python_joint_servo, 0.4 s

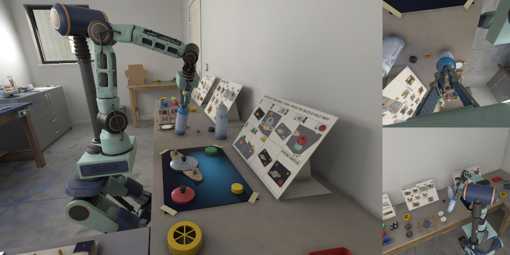R joints -35 -1 -42 110 29 80 67, 376 93 1029, -8 50 -86, -99 -15 0, 10. Torso joints 222. Base. Camera 254 -898 1256, 15 93 -34, 99 -17 -3
arm.servo_j([-0.609, -0.016, -0.728, 1.928, 0.507, 1.404, 1.172])
arm.gripper.move(0.010)
torso.move(0.222)
base.move(0.000, 0.000, 0.000)

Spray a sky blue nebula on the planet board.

arm.servo_j([-0.609, -0.014, -0.727, 1.929, 0.508, 1.403, 1.172])
arm.gripper.move(0.000)
